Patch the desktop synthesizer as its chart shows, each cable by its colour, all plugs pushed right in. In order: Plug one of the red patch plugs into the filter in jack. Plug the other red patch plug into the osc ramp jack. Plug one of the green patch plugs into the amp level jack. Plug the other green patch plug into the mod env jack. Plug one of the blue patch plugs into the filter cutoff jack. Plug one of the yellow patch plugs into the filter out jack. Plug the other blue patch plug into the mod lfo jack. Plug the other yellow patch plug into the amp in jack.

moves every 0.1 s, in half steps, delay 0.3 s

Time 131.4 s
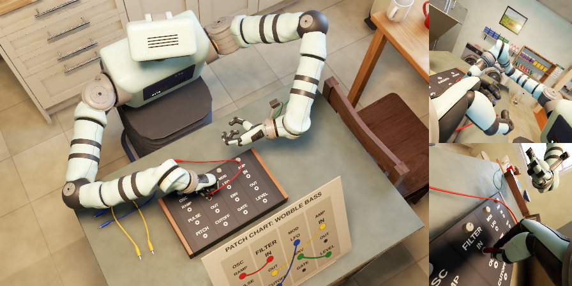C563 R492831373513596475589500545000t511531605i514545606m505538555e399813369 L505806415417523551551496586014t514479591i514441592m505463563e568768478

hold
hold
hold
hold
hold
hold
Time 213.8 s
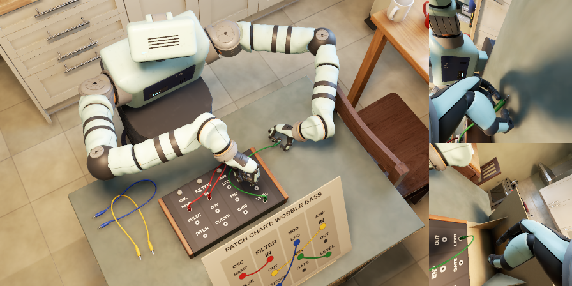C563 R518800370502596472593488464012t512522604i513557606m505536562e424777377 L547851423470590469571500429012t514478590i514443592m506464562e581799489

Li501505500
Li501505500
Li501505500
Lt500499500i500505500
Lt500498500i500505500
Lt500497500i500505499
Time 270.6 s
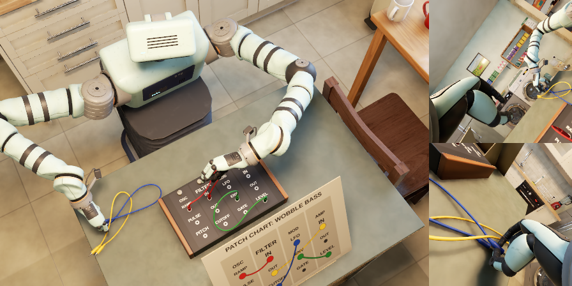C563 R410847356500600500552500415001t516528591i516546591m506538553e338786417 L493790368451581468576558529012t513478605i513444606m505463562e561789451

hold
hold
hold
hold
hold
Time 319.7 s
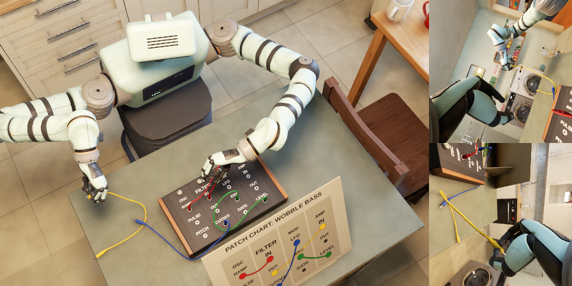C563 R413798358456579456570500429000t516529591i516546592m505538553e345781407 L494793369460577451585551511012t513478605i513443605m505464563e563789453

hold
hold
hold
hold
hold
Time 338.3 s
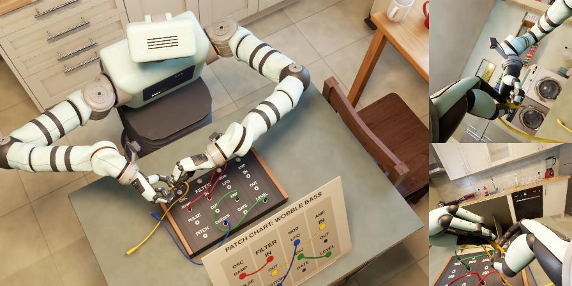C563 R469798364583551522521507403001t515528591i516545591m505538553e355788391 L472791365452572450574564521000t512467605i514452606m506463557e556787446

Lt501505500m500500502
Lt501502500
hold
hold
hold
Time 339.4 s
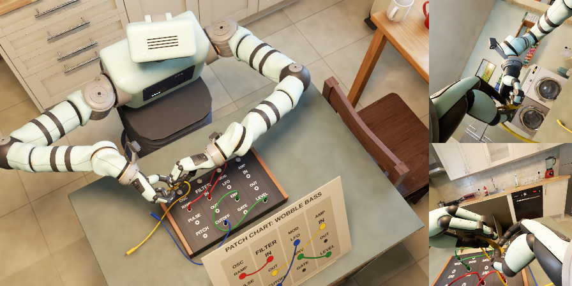C563 R469798364583551522521507403001t515528591i516545592m505538553e355788391 L471792365452572450574564521008t513475605i513447605m506464562e556787446

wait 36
Lt500495500i501504500
L502498504t500494500i501505500
Lt500494500
Lt499494500i500505500
Lt499495500i500505500
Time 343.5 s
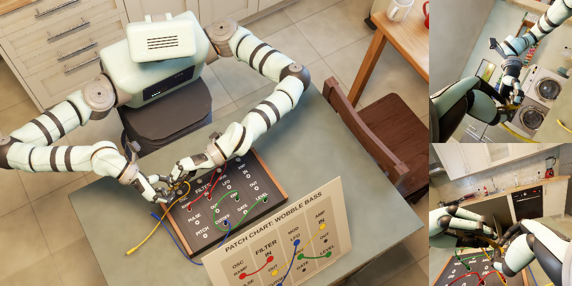C563 R469798364583551522521507403001t515528591i516545592m505538553e355788391 L471792365452572450574564521007t513475605i513447605m506464562e556787446

Lt500499500i501505500
Lt501495498i501504498
Lt501491497i501507497m500500497
Lt500489497i501509497
hold
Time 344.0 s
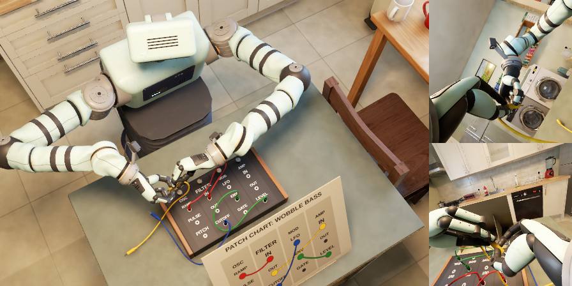C563 R469798364583551522521507403001t515528591i516546592m505538553e355788391 L472792365452572450574564521000t512469605i513453606m506464562e556787446

Lm500500497
Lt501491497
hold
Lm500500497
Rt501505498i501496498
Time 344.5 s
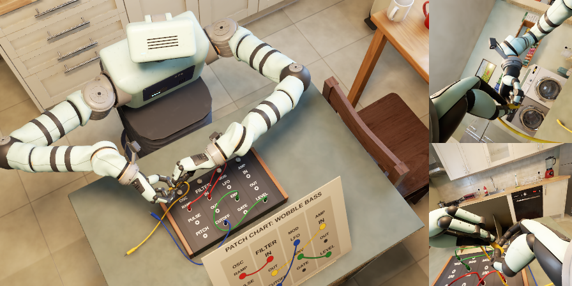C563 R469798364583551522521507403001t515528591i516546592m505538553e355788391 L472792365452572450574564521000t512468605i513453606m506463559e556787446

Rt500502499i500498499
Rt500499500i500501500
Rt500498500i500501500
Rt500498500i500502500
Rt500498500i500502500
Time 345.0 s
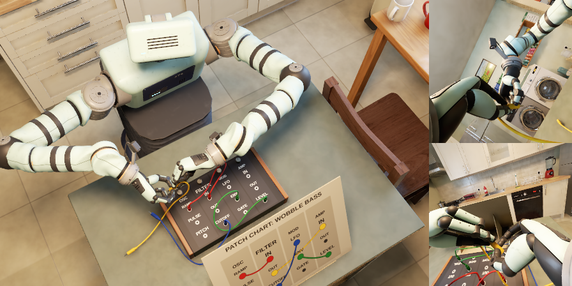C563 R469798364583551522521507403001t515528591i516546592m505538553e355788391 L472792365452572450574564521000t512468605i513453606m506463555e556787446

Rt500495500i499508500m500500501
Rt499491501i498511500m500499505
Rt499494500m500500505
Rt499498499m500500505
Rm500500505
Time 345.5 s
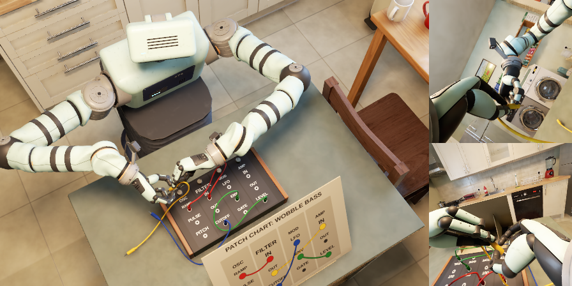C563 R469798364583551522521507403009t515524591i515552592m505538554e355788391 L472792365452572450574564521000t512468605i513453606m506463555e556787446

hold
hold
Rm500500501
hold
hold
hold
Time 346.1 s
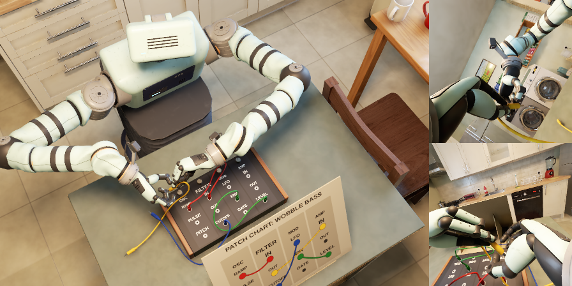C563 R469798364583551522521507403015t514520590i514559592m505537562e355788391 L472792365452572450574564521000t512468605i513453606m506463555e556787446

hold
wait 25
R494492500
R488488499
R480488499500502500500
R478494497500502502500 L502496504
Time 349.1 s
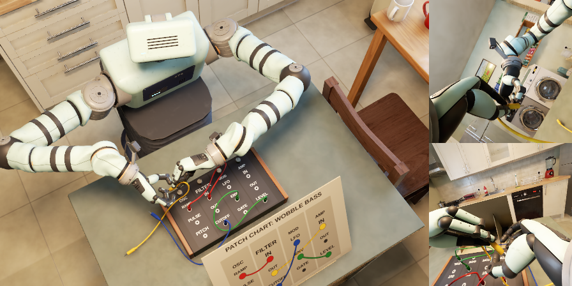C563 R469798364583551522521507403015t514520590i514559592m505537562e355788391 L472792365452572450574564521000t512468605i513453606m506463555e556787446

R490520500504502506500 L510496504500498494500
R506552502505502512500 L520498503503494486500
R518578505505502516500 L532502499505488478500
R524586507507504518500 L542504500505486470500
R520570507505504516500 L544510502505484466500
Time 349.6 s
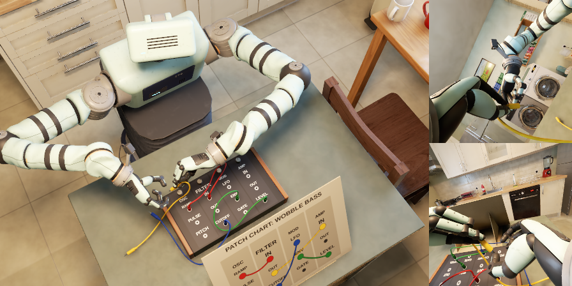C563 R465800363582554521520509402015t514520590i514559592m505537562e353787394 L473792365455574450576561523000t512468605i513453606m506463555e556786447

R514546507504502510500 L544516502508482464500
R506522506502502506500 L540522502508482464500
R502504504 L536528500508484464500
L532534501508484464500
L528540501507484466500
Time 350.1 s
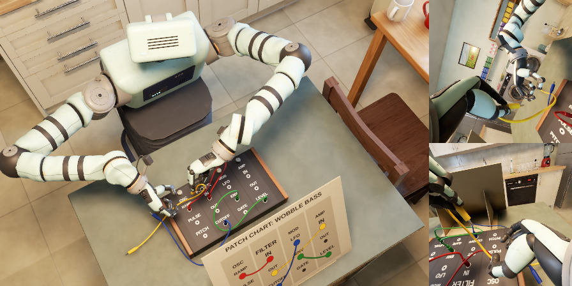C563 R469819364575562523516517403015t514520590i514559592m505537562e359793386 L485796364485586450585536537000t512468605i513453606m506463555e554772453

L522550501505486472500
L514558503505488478500
L510560502503492486500
L506556502
L510546502
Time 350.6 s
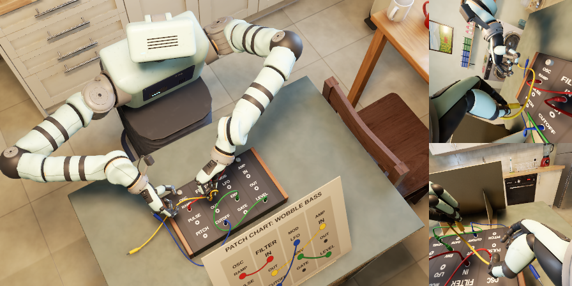C563 R469820364574563522515517403015t514520590i514559592m505537562e359793386 L494809364518588456586508551000t512468605i513453606m506463555e547761455

L512536501
L512524501
L510514502
L506504502
hold
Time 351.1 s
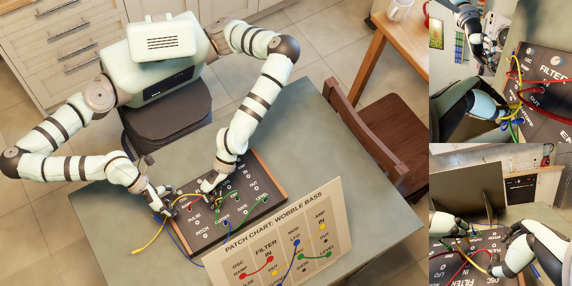C563 R470820364574563522515517403015t514520590i514559592m505537562e359793386 L497823363522588457585504553000t512468605i513453606m506463555e545762452

hold
L500500504496500498500
L498504504494500498500
L498506504492500498500
L498508506490500496500
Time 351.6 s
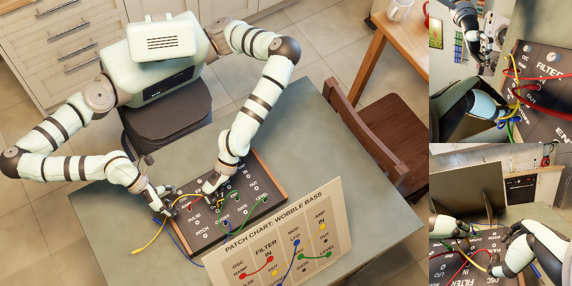C563 R469820364574563522515517403015t514520590i514559592m505537562e359793386 L498824363522587457585504553000t512468605i513453606m506463555e546763452

L498508506
L500508504
L500506504e519528489
L500504504e536544490
L504500504e526532493
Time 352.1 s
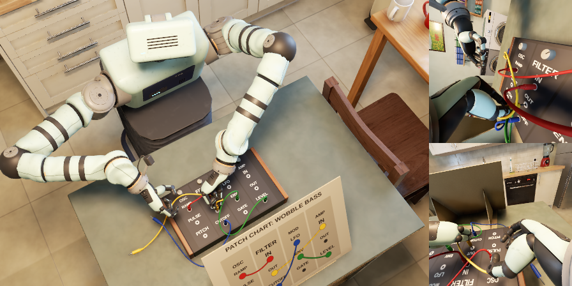C563 R469819364574563522515516403015t514520590i514559592m505537562e359793386 L497827363525584452585505552000t512468605i513453606m506463555e542759452

hold
hold
hold
hold
L500498502
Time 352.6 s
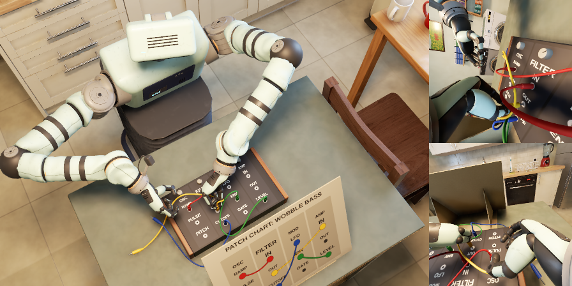C563 R470820364574563522515517403015t514520590i514559592m505537562e359793386 L497828363525584452585505552000t512468605i513453606m506463555e547765451

L500500502e508516494
L498504504e514526493
L500508504e514524495
L502508502e512526493
L502508502e512526493
